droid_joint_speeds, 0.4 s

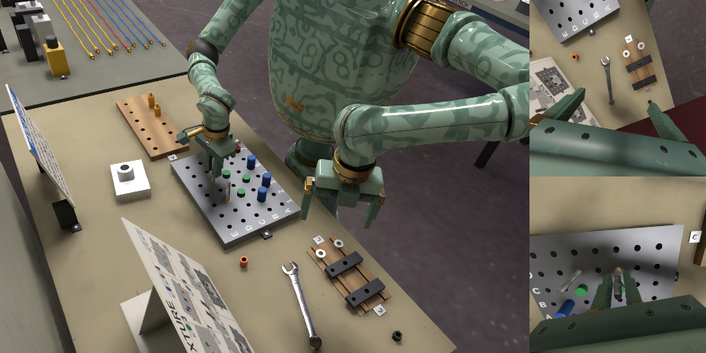R joints 38 15 -62 97 82 -125 -72, 373 -53 931, 1 -1 -100, -2 -100 1, 20. L joints 114 66 -124 116 -114 89 -118, 387 333 1106, -1 1 -100, -65 76 1, 110. Torso joints 472. Base. Camera 871 563 1681, -54 -47 -69, -72 68 10

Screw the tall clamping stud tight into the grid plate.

[0.06, 0.04, -0.09, 0.01, 0.02, 0.10, -1.70, 1.00, 0.00, 0.00, 0.00, 0.00, 0.00, 0.00, 0.00, 0.00, 0.001, 0.000, 0.000, 0.000]
